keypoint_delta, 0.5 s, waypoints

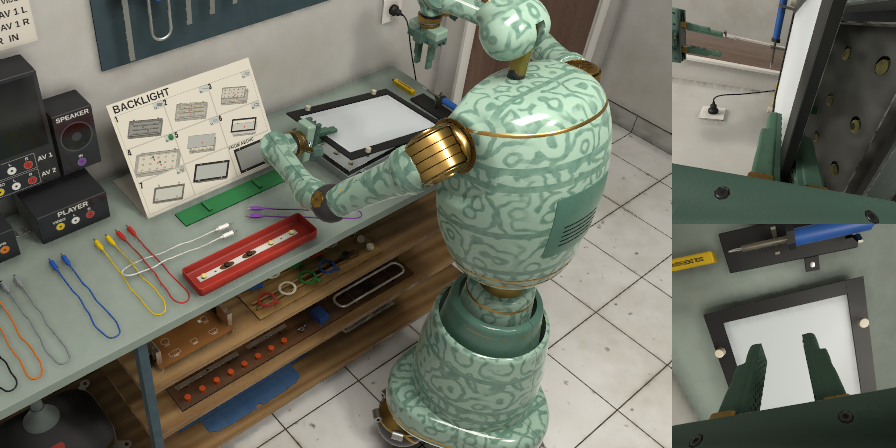R 324 1113 1959, 0 100 0, 67 0 -74, 34. L 62 1217 1723, 72 18 67, -14 98 -12, 7. Base. Camera 1314, 4 67 74, 100 -6 0

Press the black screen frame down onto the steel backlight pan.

R500500500 L499500499494544494507455504 B500500500
